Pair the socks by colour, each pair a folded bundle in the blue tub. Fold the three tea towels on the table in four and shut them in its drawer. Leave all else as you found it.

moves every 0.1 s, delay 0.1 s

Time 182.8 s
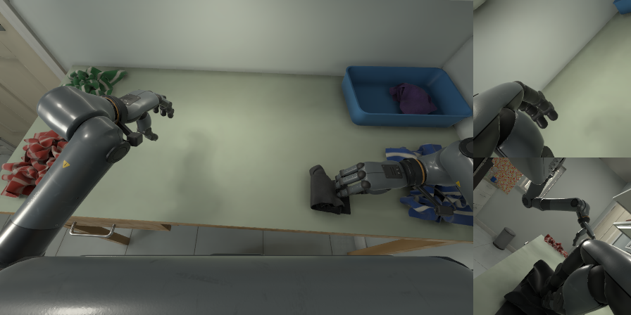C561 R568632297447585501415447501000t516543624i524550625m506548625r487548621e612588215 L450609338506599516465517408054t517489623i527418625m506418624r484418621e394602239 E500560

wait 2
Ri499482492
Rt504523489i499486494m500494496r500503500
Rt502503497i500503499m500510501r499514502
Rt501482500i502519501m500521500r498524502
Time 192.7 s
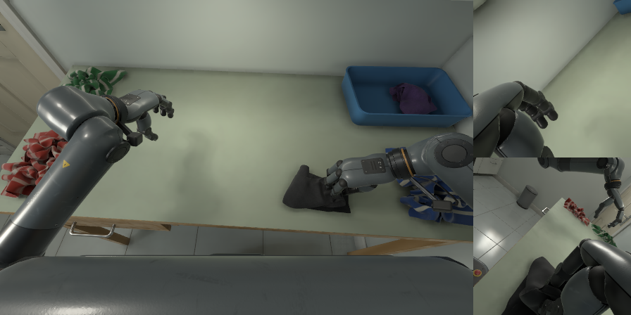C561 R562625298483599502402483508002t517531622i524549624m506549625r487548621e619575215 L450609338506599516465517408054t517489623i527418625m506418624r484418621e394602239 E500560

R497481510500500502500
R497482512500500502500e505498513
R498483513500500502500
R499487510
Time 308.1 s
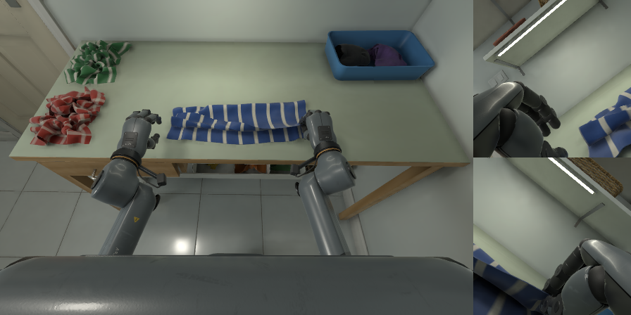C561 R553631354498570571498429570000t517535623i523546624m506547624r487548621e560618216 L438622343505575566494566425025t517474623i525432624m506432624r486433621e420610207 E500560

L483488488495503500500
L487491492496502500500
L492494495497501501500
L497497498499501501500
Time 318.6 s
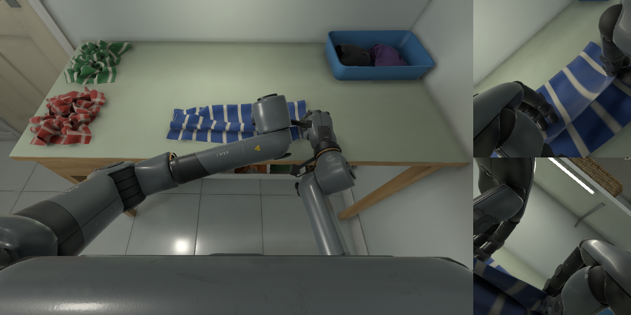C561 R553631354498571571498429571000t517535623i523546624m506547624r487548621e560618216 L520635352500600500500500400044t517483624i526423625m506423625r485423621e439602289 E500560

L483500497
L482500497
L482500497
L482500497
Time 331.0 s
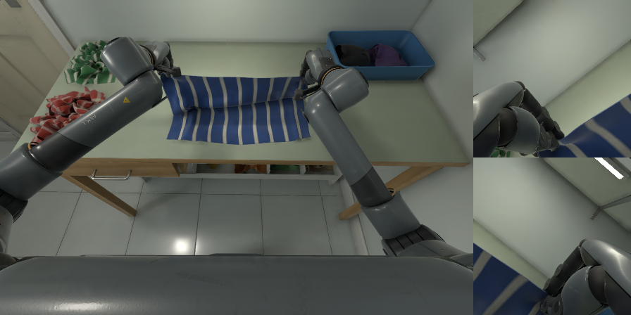C561 R553610383498587550497450587000t517535623i523546624m506547624r487548621e585611260 L450605385501595531498531405000t512455624i523453624m506444627r487452621e394587277 E500560

R500501513499500500500 L499500512501500500500
R500503518497500500500 L499500517
R500502520 L499499520501500500500
R500502520498500500500 L499499520
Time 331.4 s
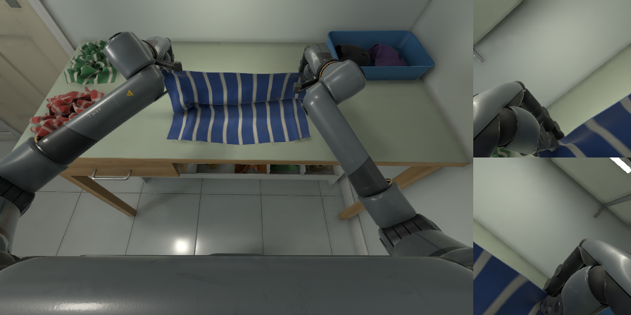C561 R552611390498588547497453588000t517535623i523546624m506547624r487548621e584609266 L450605391501595532498532405000t512455624i523453624m506444627r487452621e397586281 E500560

R500501519497500500500 L499499519501500500500
R500501519 L499499518
R500502519498500499500 L499499519502500500500
R500502519498500499500 L499499518
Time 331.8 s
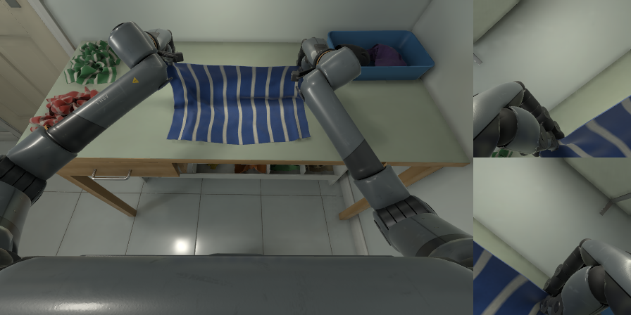C561 R552612399499590544497456590000t517535623i523546624m506547624r487548621e582606275 L450605401501594534498534406000t512455624i523453624m506444627r487452621e401585286 E500560

R500501514498500500500 L499499514
R500500508 L499499509
hold
R501500500
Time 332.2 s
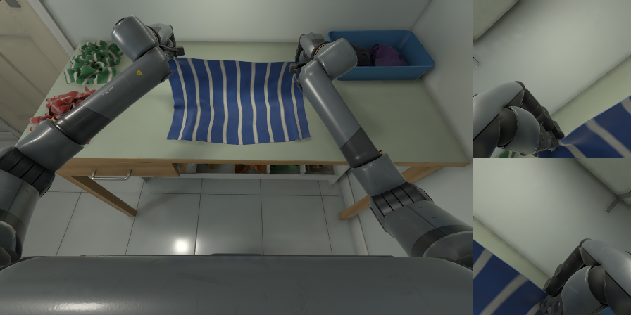C561 R552613402499591542497458591000t517535623i523546624m506547624r487548621e581604279 L450605404501594534498534406000t512455624i523453624m506444627r487452621e403585288 E500560

R501500500
hold
hold
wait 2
R500499497 L500499497501500500500
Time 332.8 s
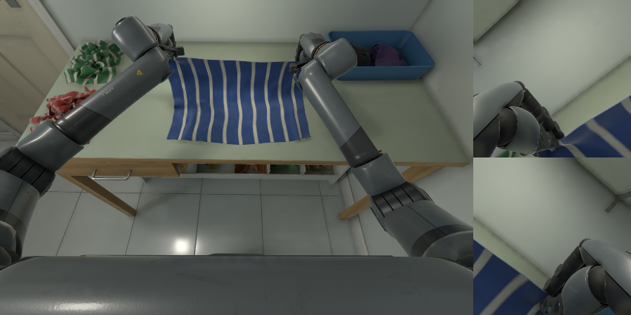C561 R552613402499591542497457590000t517535623i523546624m506547624r487548621e581604279 L450605404501594534498534406000t512455624i523453624m506444627r487452621e403585288 E500560

R500498493 L500499492e494499495
R501496487501500500500 L500498485502500500500
R501494482502500500500 L500498479502500500500
R501495479502500500500 L501498477502500500500
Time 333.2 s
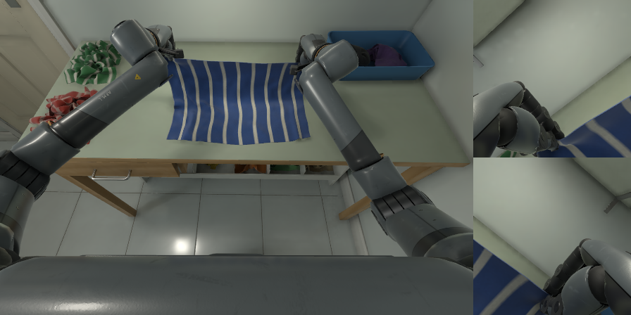C561 R552612398499590543497457590000t517535623i523546624m506547624r487548621e582606274 L450605399501593536498536407000t512455624i523453624m506444627r487452621e399586284 E500560

R500496480502500500500e509506484 L501498477502500500500
R500498481 L501500478502500500500
R501499481501500500500 L501501478502500500500
R501499481502500500500 L501500478502500500500
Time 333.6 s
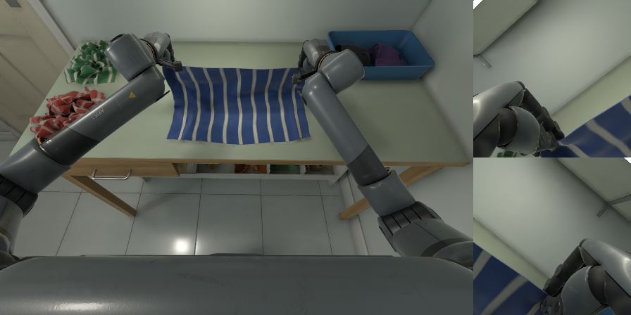C561 R552610389499589546497454589000t517535623i523546624m506547624r487548621e585608267 L450604388501592540498540408000t512455624i523453624m506444627r487452621e395588276 E500560

R500500481502500500500 L500500478503500500500
R500502481502500500500 L500503478503500500500e491503482
R500504482502499501500 L501506478502500500500
R500505482502499500500 L501508478502500500500
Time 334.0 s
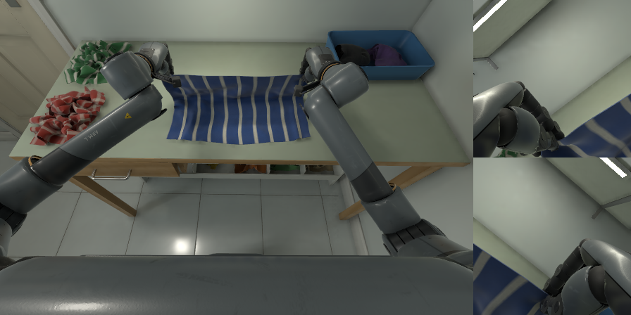C561 R552610382499587549497451587000t517535623i523546624m506547624r487548621e586611259 L450604380501590543498543410000t512455624i523453624m506444627r487452621e392590269 E500560

R501507482502500500500 L500509478503500500500
R501508482503500500500 L500510478503500500500
R500508482503500500500 L501510479503500500500
R500509483502500501500 L501511480503500500500
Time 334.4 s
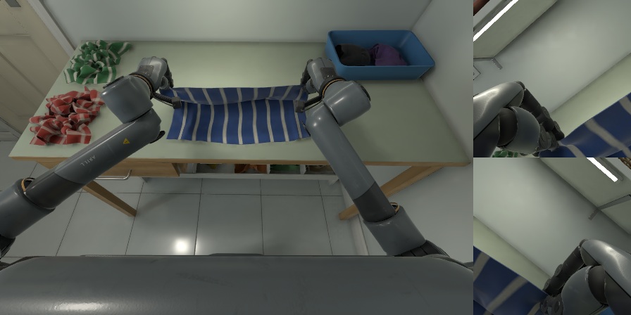C561 R552613373499585553497447585000t517535623i523546624m506547624r487548621e585614249 L451609369501588548498548412000t512455624i523453624m506444627r487452621e390593259 E500560

R500510484502500501500 L500512481503500500500
R501510484502500500500 L500513482503500500500
R501511484502500500500 L500514483502500500500e499503480
R500512485502500500500 L501514483502500500500e500503481
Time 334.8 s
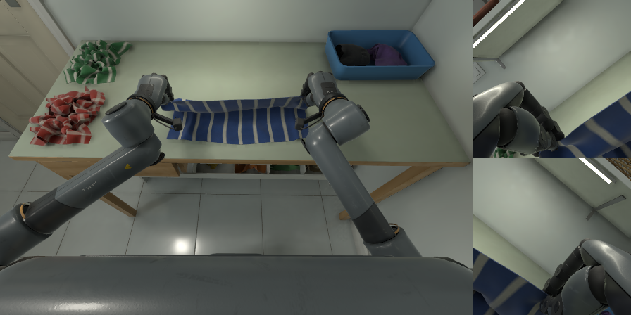C561 R553617367498584555497445583000t517535623i523546624m506547624r487548621e584615239 L451613362501586551498551414000t512455624i523453624m506444627r487452621e390596250 E500560

R500513485503500500500 L500516484502500500500e502505479
R501514485503500500500 L500518484502500500500e503506479
R501515486502500500500 L500518485503500500500e504506479
R501516487502500500500 L500518486503500500500e505506480
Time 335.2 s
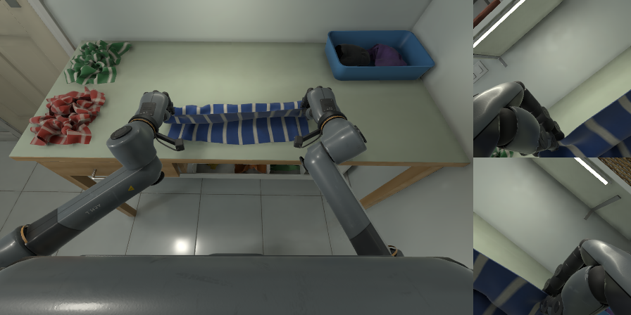C561 R553623360498581559497441581000t517535623i523546624m506547624r487548621e580616229 L451621355501584554498554416000t511455624i523453624m506444627r487452621e391599241 E500560

R501517488502500500500 L500519487502500500500
R500518489502500501500 L500520488502500499500
R500517490502500501500 L500519490
R501513493 L500515493501500500500
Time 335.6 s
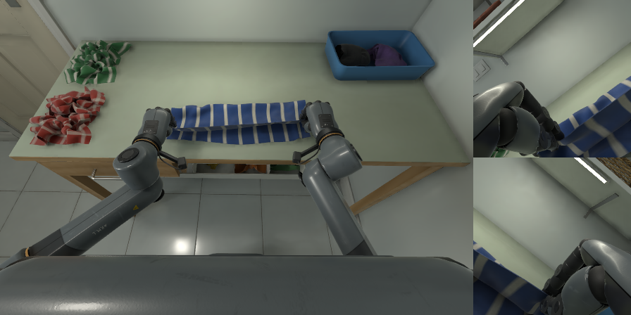C561 R552631355498579561497439579000t517535623i523546624m506547624r487548621e573617221 L451630349501582557499557418000t511455624i523453624m506444627r487452621e394601233 E500560

R501509496 L500509496
hold
L500501500
hold
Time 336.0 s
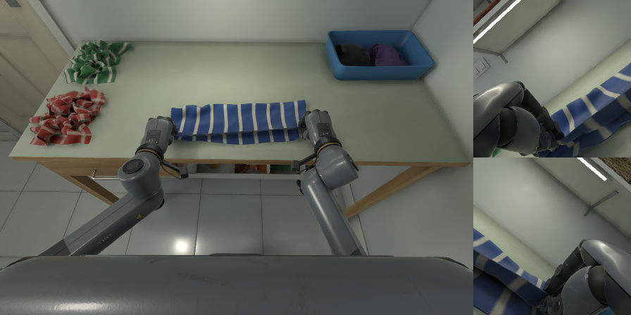C561 R553633353498579561497439579000t517535623i523546624m506547624r487548621e571617219 L451632348501582557499557418000t511455624i523453624m506444627r487452621e395602231 E500560

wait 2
Rt503526489i499486493m500493496r500501500 Lt509471487i499514493m500514493r500499500
Rt502516494i500496497m500501498r499507501 Lt507485494i500502499m500506495r499493501
Rt501500499i501511502m500509499r499516502 Lt504507500i501489501m500495497r499483502
Rt500491500i502519501m500522502r498518500 Lt504515501i502481501m500491498r498482500
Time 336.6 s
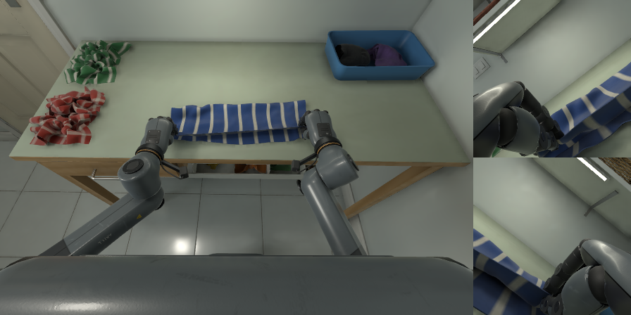C561 R553633354498579561497439579000t517537622i524553624m506553623r486558622e572617219 L451632348501582557499557418000t512457623i524448624m506440625r486441622e395602231 E500560

Rt500488501i502517501m500518501r499513500 Lt506521500i502480500m500490498r499487500
Ri501513500r499507499 Lt504518500i501485500r499494499
Ri501505500m500503499 Lt502508500i500495500m500497500
Rt500499501 Lt500501500
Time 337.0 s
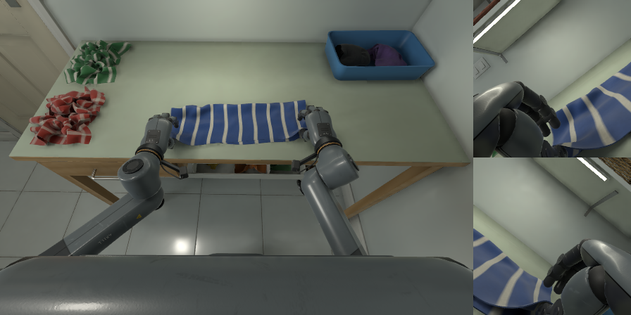C561 R553633354498579561497439579026t517525623i525568625m506568624r486568621e572617219 L451632348501582557499557418027t517475624i526431625m506432625r486432621e395602231 E500560

Rm500499500 Li500502500
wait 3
R501499497 L499498497
R502497493 L498496493
R506493488499500500500 L495493487
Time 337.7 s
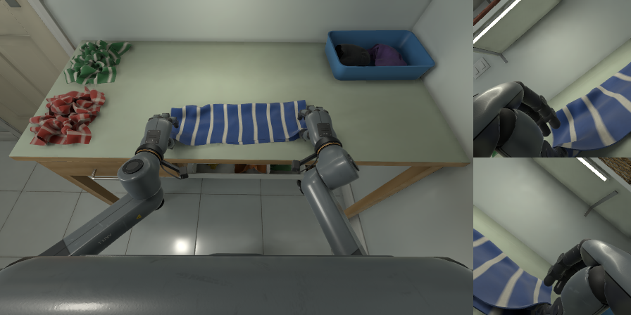C561 R553633353498579561497439579025t517526624i525568625m506567624r486568621e572617218 L451632347501582557499557418025t517474624i525432625m506432625r486432621e394601229 E500560

R509490484498500500500 L492491483e490487486
R512487485497498499500 L490489485499501500500
R514487488495496499500 L487487489497502500500
R517486491492492498500 L484486492494504501500
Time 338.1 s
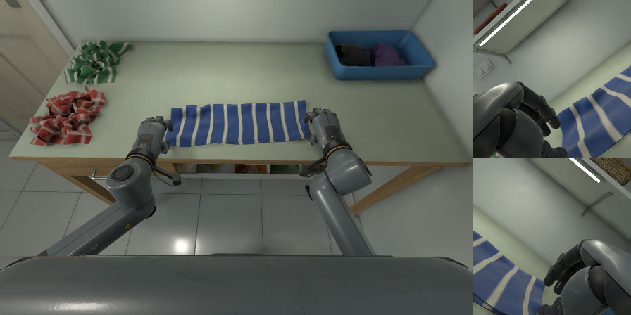C560 R557628347497581558495442581025t517526624i525568625m506567624r486568621e584611214 L447628342502583556498556417025t517474624i525432625m506432625r486432621e389594225 E500560

R520485493491489498500 L482485493492506501500
R524483495490488498500 L480484495491507501500
R527482495490488498500 L476483495490507501500
R530481497490487497500 L473482496490507502500e475433507
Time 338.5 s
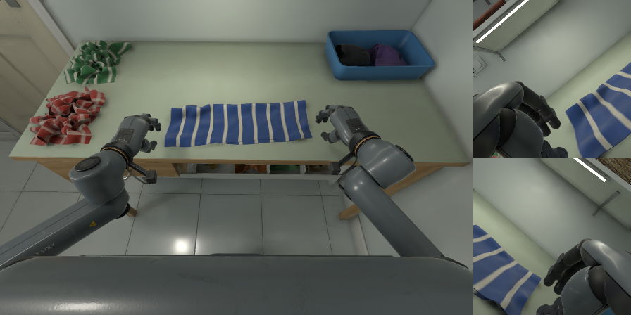C561 R566621343491588546481453586025t517526624i525568625m506567624r486568621e613589219 L439621338505589546489546412025t517474624i525432625m506432625r486432621e376574226 E500560

R531481499490488497500 L473481497491507502500e482431506
R525484500492491498500 L479485499494505501500e491448503
R515490501495495499500 L487491500496503500500e497470502
R506495501498498500500 L493496500e499485501
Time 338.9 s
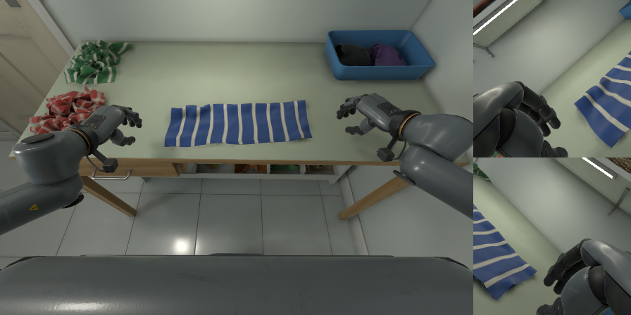C561 R578614342488594533465465587025t517526624i525568625m506567624r486568621e626557226 L429614337507594535480535409025t517474624i525432625m506432625r486432621e372551227 E500560

R502498500 Le500497501
hold
hold
B501500500
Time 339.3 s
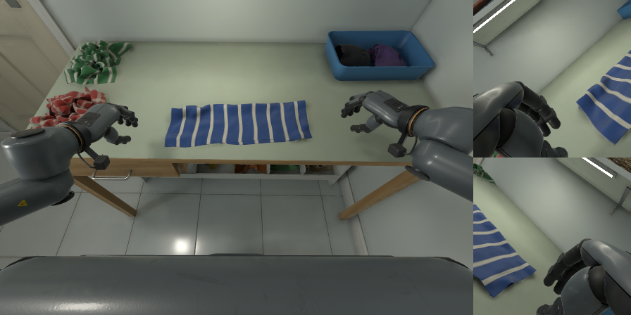C561 R579614342487594532465466587025t517526624i525568625m506567624r486568621e627555226 L428614337508594533479534408025t517474624i525432625m506432625r486432621e372551227 E500560

B509500500
B523500500
L500501503 B532500500
B530500500
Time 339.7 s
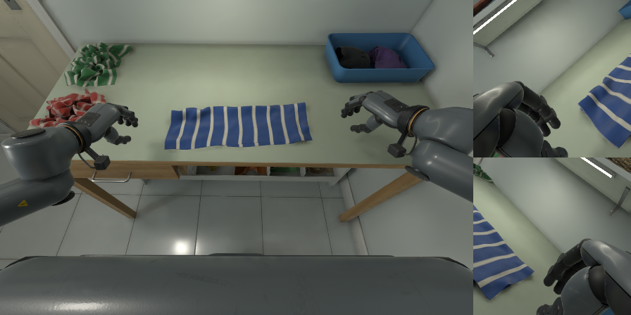C560 R579613343487594533465465587025t517526624i525568625m506567624r486568621e627556230 L429614337508594534479535409025t517474624i525432625m506432625r486432621e372551231 E500560

B517500500
R500498496
hold
hold
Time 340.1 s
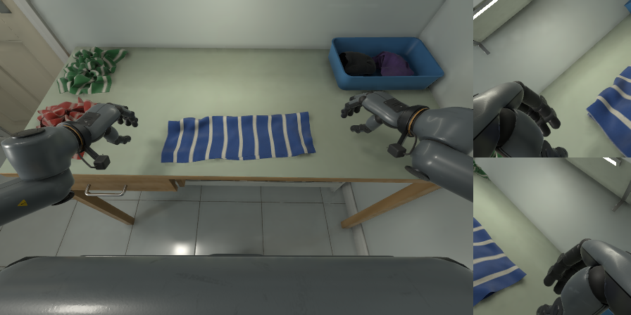C561 R579614342487594532465466587025t517526624i525568625m506567624r486568621e627555226 L428614337508594533479534408025t517474624i525432625m506432625r486432621e372551227 E500560

hold
hold
hold
hold
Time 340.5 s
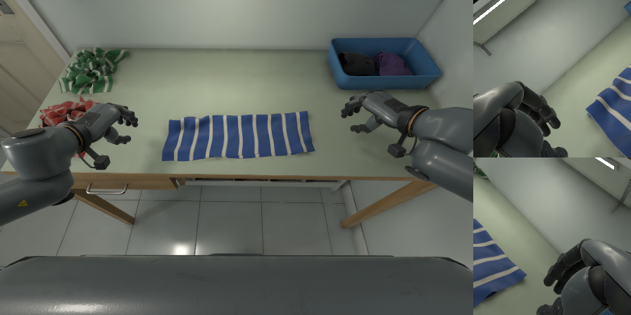C561 R579614342487594532465466587025t517526624i525568625m506567624r486568621e627555225 L428614336508594533479534408025t517474624i525432625m506432625r486432621e372551227 E500560

R497500497501500500500t500499500m500501500 L507498500500502500500t500502500i500498500m500498500r500498500
R494502497501501500500t500497500i500503500m500503500r500503500 L516498505498503501500t500506500i501494500m500494500r499494500
R491505496502502501500 L526497510497505501500
R488506494503502502500 L533496512497507501500e499503533
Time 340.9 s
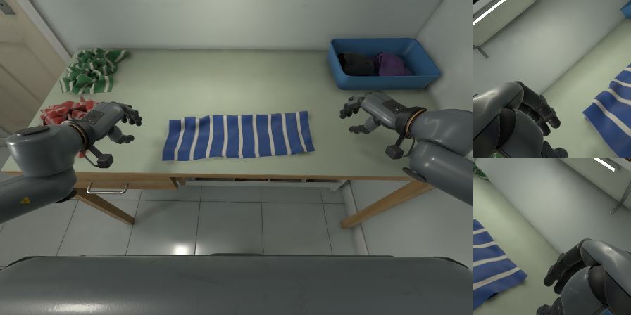C561 R576615341487593534466464587029t516524624i526570625m506570624r485570621e626561224 L435613339508595531475532409034t517478624i526428625m506428625r485428621e371548235 E500560

R486506492503502502500m500501500 L538495513496509502500e501521533
R484507490504502501500 L545495514496510502500e505537537
R483508491504502501500 L550496515495511502500e509540542
R484509492504502501500 L551497515495512502500
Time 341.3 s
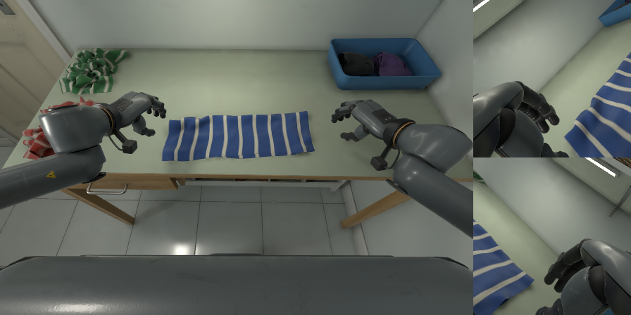C560 R570618338487591539470459586031t516523624i526571625m506570625r485571621e620576218 L451612344509596525464526411037t517480624i526426625m506426625r485426621e373562252 E500560

R485508493504502502500 L550497516495512502500
R486509493504503502500 L550497516496511501500
R486508494504502502500 L550498515496510502500
R486508495503502501500 L549500515497510502500
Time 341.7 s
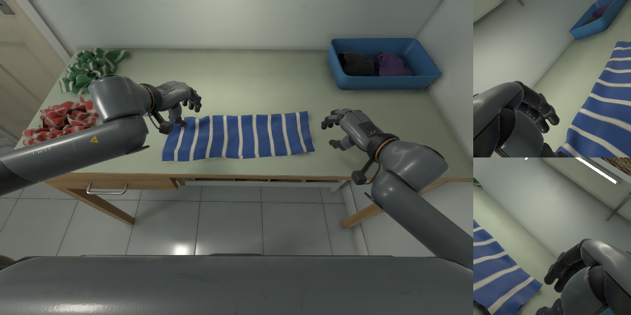C561 R564621335486588545474453584031t516523624i526571625m506570625r485571621e610588211 L473612350509598516448518416037t517480624i526426625m506426625r485426621e383573273 E500560

R487508495503502501500 L549501516497509502500
R488509496503502501500 L549503516497508503500
R488509496503502501500 L549504515497509503500
R488509496503502501500 L549506515498509502500e539502535
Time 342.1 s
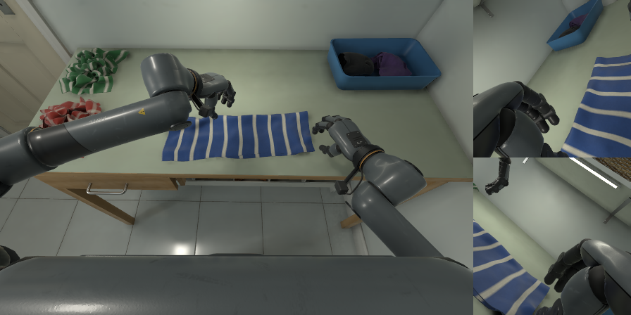C561 R558625333487586549477449583031t516523624i526571625m506570625r485571621e601597207 L494613356506599509436511424037t517480624i526426625m506426625r485426621e400577291 E500560

R489509496503502501500 L548508516498508502500
R490509496503502501500 L548509516498508502500
R490509497503502501500 L548510516497508502500
R490509497502502501500 L548512516497508502500
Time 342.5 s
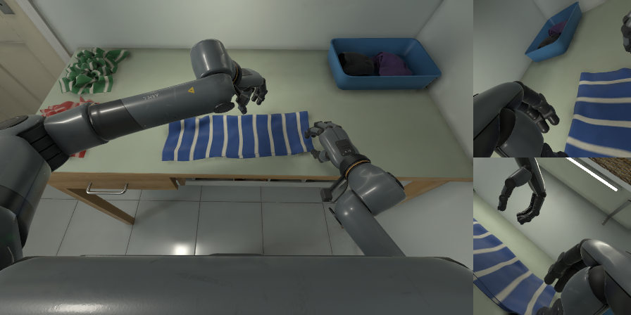C561 R554628332488584553480445581031t516523624i526571625m506570625r485571621e590603202 L516617363503600504427505432037t517480624i526426625m506426625r485426621e419577304 E500560

R492508498502502501500 L542511514498507502500
R495505499 L529508510499505501500
R497502499501500500500 L515505505500503500500
R498501500501500500500
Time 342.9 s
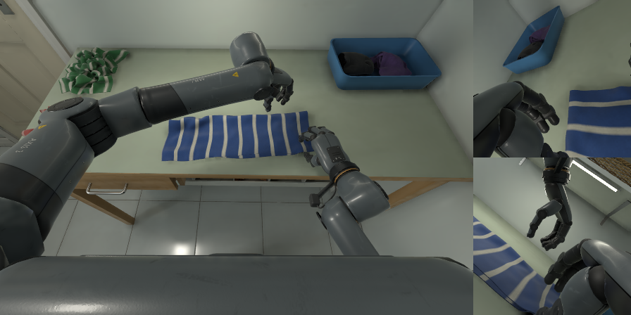C561 R550631331488582556483443580031t516523624i526571625m506570625r485571621e583605200 L532621368500600500420500440037t517480624i526426625m506426625r485426621e434575309 E500560

L500500501
hold
hold
hold
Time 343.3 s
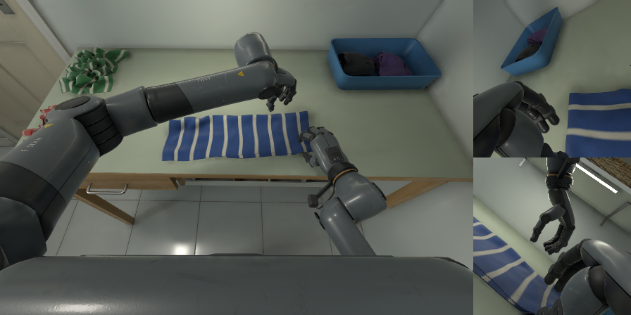C561 R550631331488582556483442580031t516523624i526571625m506570625r485571621e583606200 L532621368500600500420500440037t517480624i526426625m506426625r485426621e434575309 E500560

R500503499
R499507499
R498511500
R498512501
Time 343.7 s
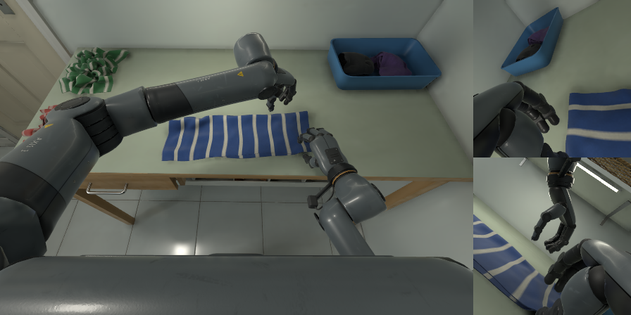C561 R550633331488582556483442580031t516523624i526571625m506570625r485571621e581606200 L532621368500600500420500440037t517480624i526426625m506426625r485426621e434575309 E500560

R499508502
R499502504
R499502507
R500502511
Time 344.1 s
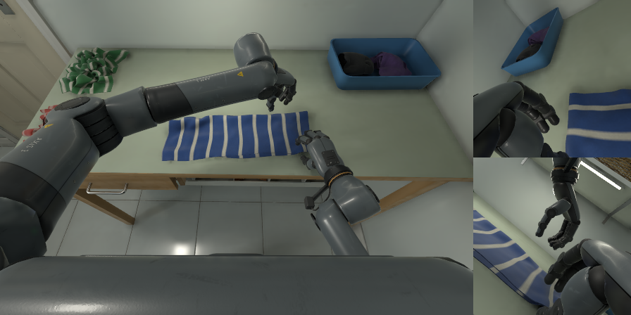C560 R550636333488582556483442580030t516524624i526571625m506570625r485571621e580607202 L532621368500600501420501440037t517480624i526426625m506426625r485426621e434575309 E500560

R500502514t501499500
R500502516
R499502513
R500501509t500498500
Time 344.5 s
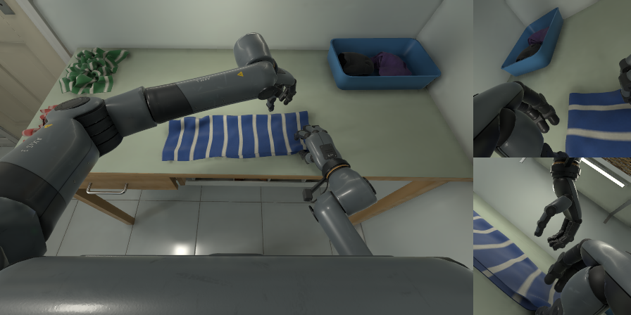C561 R549636338488582556483442580030t518524624i526571625m506570625r485571621e581610207 L532621368500600500420501440037t517480624i526426625m506426625r485426621e434575309 E500560

R500501505
Rt499498500
hold
Rt499498500
hold
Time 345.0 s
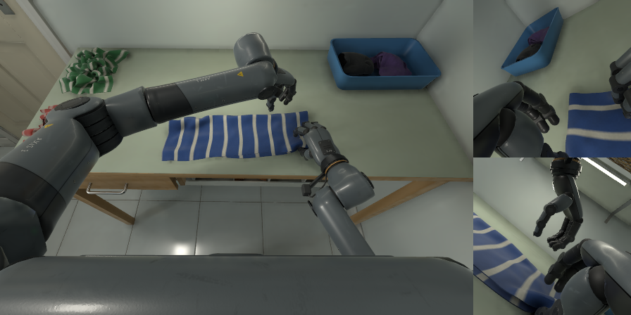C561 R549636340488582556483442580031t517523623i526571625m506570625r485571621e581610208 L532621368500600500420501440037t517480624i526426625m506426625r485426621e434575309 E500560

Rt499498500
hold
R501502501499500500500
R501502501498500499500
R500502502495500499500t498498500
R500502503491500498500
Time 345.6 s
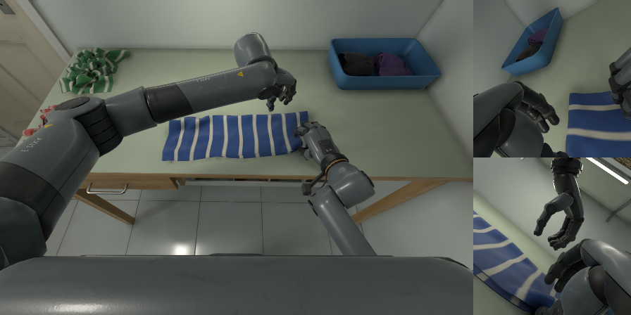C560 R549636340488584553482446582031t517523623i526571625m506570625r485571621e584610210 L532621368500600501420501440037t517480624i526426625m506426625r485426621e434575309 E500560

R500502504487500497500
R500503504486500497500
R500503504486500497500t499497501
R500503503486500496500
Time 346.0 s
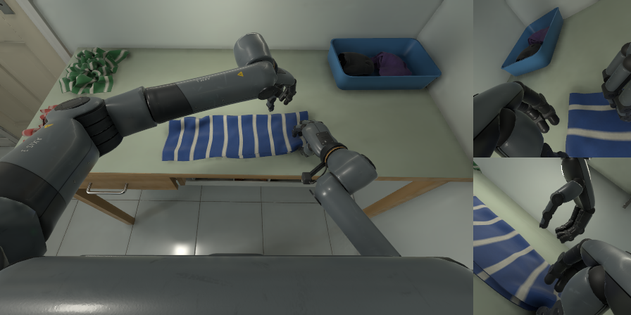C561 R549637341492593535481464591029t517524623i526571625m506571625r485571621e594608221 L532621368500600501420501440037t517480624i526426625m506426625r485426621e434575309 E500560

R501503503486500496500
R501503503486500497500t498495501
R501503503486500497500t498494501
R502504502486499496500t498493501
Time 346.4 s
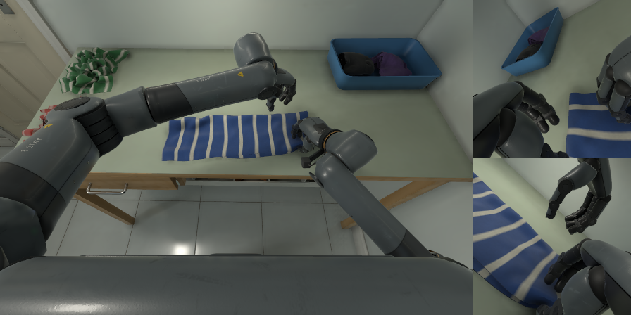C561 R549638341496599515480485597028t517526623i526571625m506571625r485571621e599606233 L532621368500600500420501440037t517480624i526426625m506426625r485426621e434575309 E500560

R502503502487499497500
R501503501491500498500t498492501
R501502501495500498500t498492501
hold
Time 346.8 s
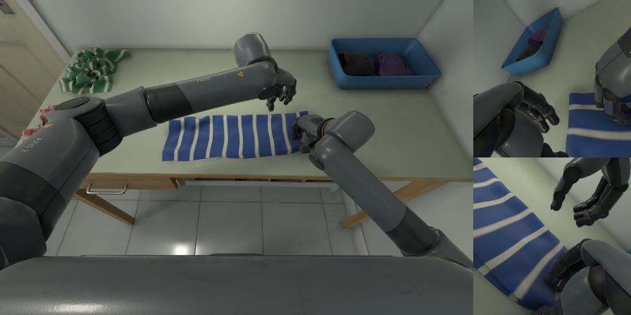C561 R550639342500600501479499598033t516521624i526571625m506571624r485571621e600605241 L532621368500600500420501440037t517480624i526426625m506426625r485426621e434575308 E500560

hold
Rt501503500
Rt501505499
Rt501508499i500495500m500496500r500496500
Rt501507500i499494500m500495500r500495500
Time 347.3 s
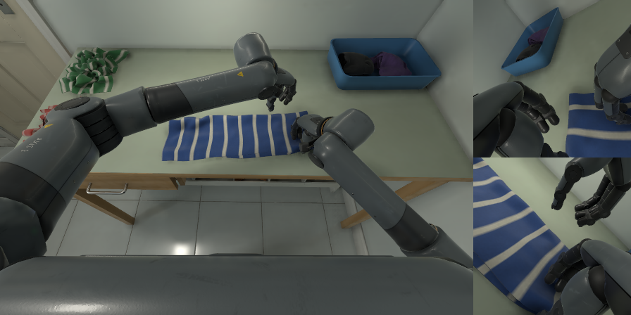C561 R550639342500600501479500598033t516521624i526571625m506571624r485571621e600605242 L532621368500600500420501440037t517480624i526426625m506426625r485426621e434575309 E500560

Rm500495500r500495500
Rt500504500i499493499m500495500r500495500
Rt500505499i499493499m500495500r500495500
Rt500506500i499493500m500495500r500495500
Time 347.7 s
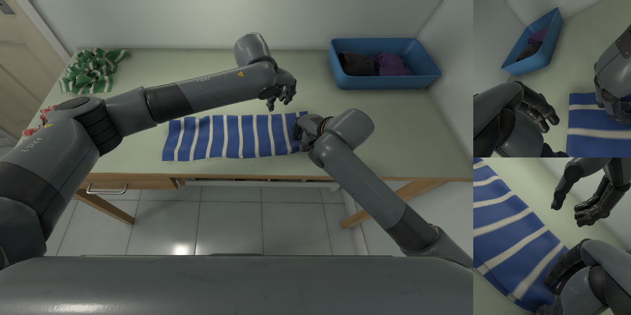C561 R550639342500600501479499598021t517527624i525565625m506564625r486564621e600605242 L532621368500600500420501440037t517480624i526426625m506426625r485426621e434575309 E500560

Rt500505500i499494500m500495500r500495500
Rt500505500i499494500m500495500r500495500
Rt500506500i499492499m500495500r500495500
Rt500506500i499492499m500494500r500495500
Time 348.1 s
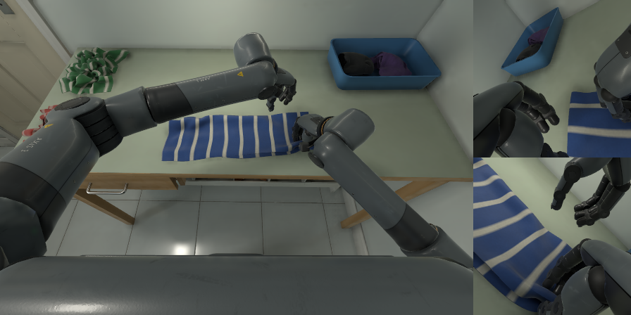C561 R550639342500600501479499598012t517531624i525561626m506559625r486558621e600605242 L532621368500600500420501440037t517480624i526426625m506426625r485426621e434575309 E500560

Rt500506499i499492499m500494499r500495500
Rt500507499i499493499m500496499r500494500
Rt500507499i499494499m500499499r501494500
Rt500501500i499493499r501494500
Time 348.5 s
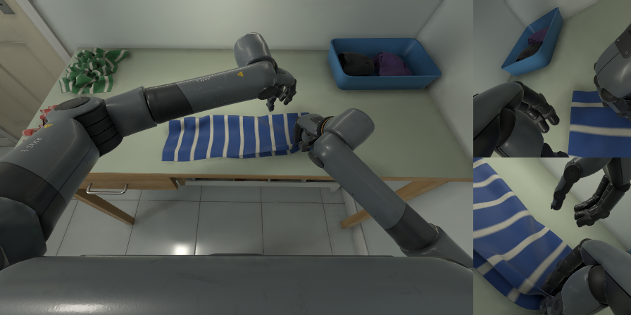C561 R550639342500600501479499598004t517535624i524554625m506557625r487552621e600605242 L532621368500600500420501440037t517480624i526426625m506426625r485426621e434575309 E500560

Rt501505499i500496499m500497499
Rt502516495i499490496m500493498
Rt503527489i499485493m500490496r500499499
Rt504531486i499482491m500489495
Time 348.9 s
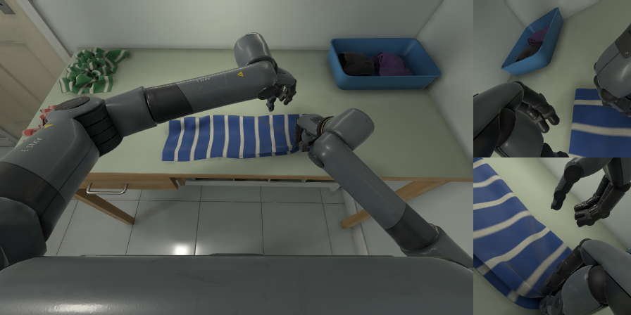C561 R550639342500600501479500598001t517537624i524553625m506556625r487548622e600605242 L532621368500600500420501440037t517480624i526426625m506426625r485426621e434575309 E500560

hold
Rt503528487
R500502499
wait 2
R500500499502500501500
R500499498504500502500
